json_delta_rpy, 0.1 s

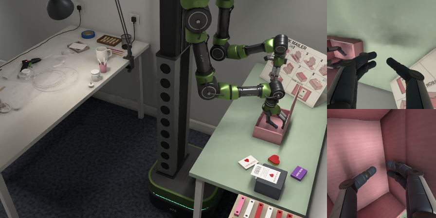R 506 1 837, 52 8 -85, 86 -7 51, 22, tips 0 -20 145, 12 19 147, -12 19 146. L 399 254 954, 3 -24 -97, 2 97 -24, 22, tips 0 20 145, 12 -19 147, -12 -19 147. Base. Camera 622 -1576 2052, -37 71 -60, 89 46 0

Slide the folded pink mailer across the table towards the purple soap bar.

{"base": {"forward": 4.4, "left": 0.2, "turn_left": 0.0}}
